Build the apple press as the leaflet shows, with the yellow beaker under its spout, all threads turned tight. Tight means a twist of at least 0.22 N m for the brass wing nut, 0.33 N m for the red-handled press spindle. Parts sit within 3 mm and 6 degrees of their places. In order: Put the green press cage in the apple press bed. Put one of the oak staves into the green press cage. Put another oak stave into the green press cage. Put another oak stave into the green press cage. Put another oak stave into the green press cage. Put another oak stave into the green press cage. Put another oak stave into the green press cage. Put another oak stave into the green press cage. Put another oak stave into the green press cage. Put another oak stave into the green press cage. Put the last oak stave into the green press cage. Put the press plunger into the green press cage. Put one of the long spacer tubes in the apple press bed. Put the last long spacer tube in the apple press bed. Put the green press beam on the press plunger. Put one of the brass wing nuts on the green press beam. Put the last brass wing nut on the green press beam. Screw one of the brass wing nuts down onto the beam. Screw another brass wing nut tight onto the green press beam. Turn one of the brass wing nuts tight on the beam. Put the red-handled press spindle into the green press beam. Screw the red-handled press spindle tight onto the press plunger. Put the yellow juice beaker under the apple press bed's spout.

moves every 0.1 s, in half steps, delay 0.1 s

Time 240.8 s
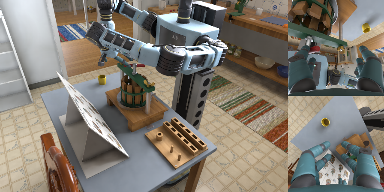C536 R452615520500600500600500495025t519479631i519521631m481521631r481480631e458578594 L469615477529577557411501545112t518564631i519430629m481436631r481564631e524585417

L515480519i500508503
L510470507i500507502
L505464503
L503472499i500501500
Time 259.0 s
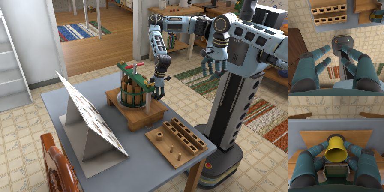C536 R518678488484598489556500417033t519476630i519525630m481525630r481476630e520597565 L576614444500600500454500589026t519521631i519479631m481479631r481521631e632571394

Rt500489500i500511500m500511500r500489500
Rt500486501i500513501m500514501r500486501
Rt500490501i500510501m500510501r500490501
hold
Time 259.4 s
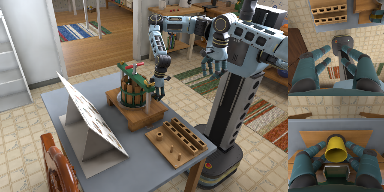C536 R518678488484598489556500417050t519466631i519533631m481533630r481467630e520597565 L576614444500600500455500589026t519521631i519479631m481479631r481521631e632571394

Ri500502500
hold
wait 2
R505484503
R511460506e500480509
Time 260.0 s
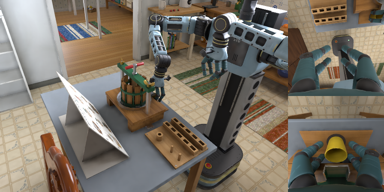C536 R518678488484598489556500417060t519462631i519538631m481538631r481462631e520597565 L576614444500600500455500589026t519521631i519479631m481479631r481521631e632571394

R520432513e505466521
R534406522
R545390530
R556382536
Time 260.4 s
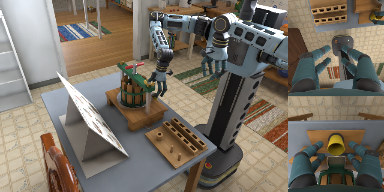C536 R521668490483598488556500417060t519462631i519538631m481538631r481462631e520593568 L576614444500600500455500589026t519521631i519479631m481479631r481521631e632571394

R556388536
R550406530
R535432523
R522460514
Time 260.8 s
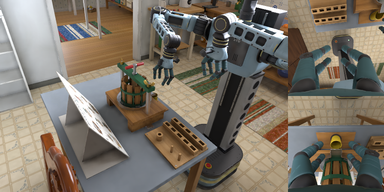C536 R528652495483598488556499417060t519462631i519538631m481538631r481462631e522588575 L576614444500600500454500589026t519521631i519479631m481479631r481521631e632571394

hold
hold
hold
hold
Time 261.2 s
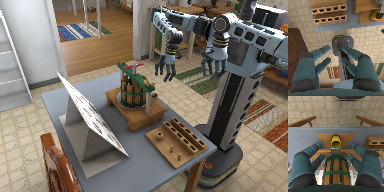C536 R530648496483598489556500417060t519462631i519538631m481538631r481462631e523586576 L576614444500600500454500589026t519521631i519479631m481479631r481521631e632571394

hold
hold
hold
hold
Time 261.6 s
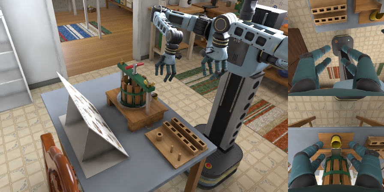C536 R530648496484598489556500417060t519462631i519538631m481538631r481462631e523586576 L576614444500600500455500589026t519521631i519479631m481479631r481521631e632571394

hold
hold
hold
hold
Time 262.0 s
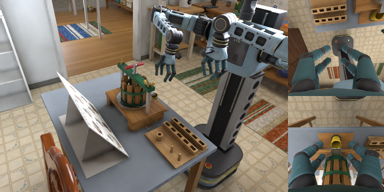C536 R530648496484598489556500417060t519462631i519538631m481538631r481462631e523586576 L576614444500600500455500589026t519521631i519479631m481479631r481521631e632571394

done
